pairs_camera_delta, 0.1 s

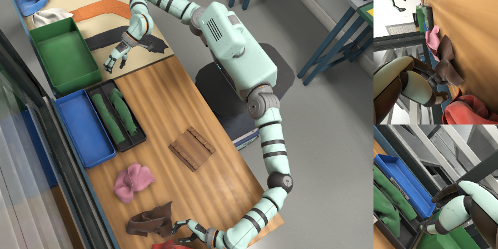R -284 -224 1144, -33 58 75, -66 42 -62, 42, tips 13 12 105, 18 67 105, 4 66 106. L -29 391 1009, -76 53 38, 52 84 -14, 21, tips 13 -23 104, 18 -57 106, 4 -57 105. Base. Camera 1938, 8 -40 -91

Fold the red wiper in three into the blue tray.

R: position x=+0 y=+0 z=+0 rotation rx=+0.0 ry=+0.1 rz=+0.0 grip=-1 thumb thumb_x=+0 thumb_y=+1 thumb_z=+0 index index_x=+0 index_y=+0 index_z=+0 middle middle_x=+0 middle_y=-1 middle_z=+0 | L: position x=+0 y=+0 z=+1 rotation rx=+0.0 ry=+0.0 rz=-0.1 grip=+1 thumb thumb_x=+0 thumb_y=+0 thumb_z=+0 index index_x=+0 index_y=-1 index_z=+0 middle middle_x=+0 middle_y=+0 middle_z=+0 | base forward=+0 left=+0 turn_left=+0.0
